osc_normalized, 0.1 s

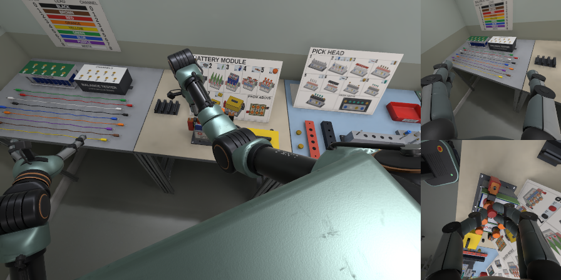R 603 -165 197, -2 -12 -99, 99 -14 0, 8, tips 0 -14 145, 12 11 146, -12 12 147. L 531 283 348, 93 4 -37, -5 -97 -25, 126, tips 0 75 145, 12 -74 147, -12 -74 147. Base. Camera 117 -25 800, 47 -20 -86, -39 -92 0

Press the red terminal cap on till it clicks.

[0.018, 0.035, -0.047, 0.000, 0.000, 0.000, 1.00, 0.000, 0.000, 0.000, 0.000, 0.000, 0.000, 0.000, 0.000, 0.000, -0.001, 0.002, 0.000, 0.000, 0.000, 0.000, -1.00, 0.000, 0.000, 0.000, 0.000, 0.000, 0.000, 0.000, 0.000, 0.000, 0.000, 0.000, 0.000]
